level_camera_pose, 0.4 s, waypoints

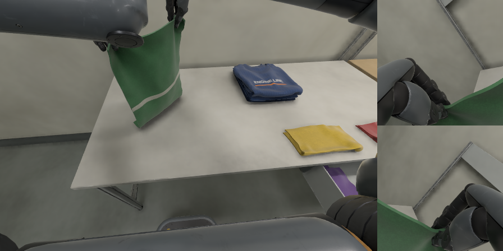R -46 149 532, -25 94 23, -72 -34 60, 0, tips 14 39 124, 24 49 125, 6 52 126, -13 48 121. L -187 151 381, -22 95 24, 69 32 -64, 0, tips 15 -42 123, 24 -50 125, 6 -51 125, -13 -47 121. Base. Head -5 52. Camera 1364, 0 79 61, 100 0 0
R488537383475594523428466560000t500500500i500500500m500500500r500500500 L453538345478595524569532436000t500500500i500500500m500500500r500500500 B500500500 E500500

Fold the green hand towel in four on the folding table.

R495542377476595521427468560000t509543475i498474487m500484491r500501500 L460542339479595523570531435000t508461476i498525487m500513493r500499500
